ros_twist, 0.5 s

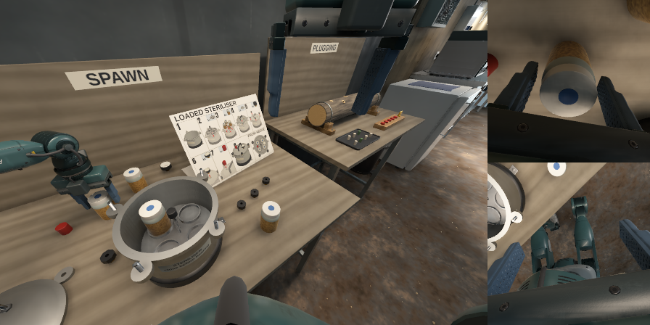R 333 -116 402, 0 0 -100, 0 -100 0, 110. L 473 427 63, 0 0 -100, 26 -97 0, 69. Base. Camera 116 -4 473, 80 -4 -61, -5 -100 0

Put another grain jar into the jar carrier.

right_twist: {linear: {x: 0.000, y: 0.000, z: 0.000}, angular: {x: 0.00, y: 0.00, z: 0.00}}
right_gripper: {position: 0.110}
left_twist: {linear: {x: 0.001, y: 0.000, z: 0.000}, angular: {x: 0.00, y: 0.00, z: 0.00}}
left_gripper: {position: 0.052}
cmd_vel: {linear: {x: 0.000, y: 0.000}, angular: {z: 0.000}}
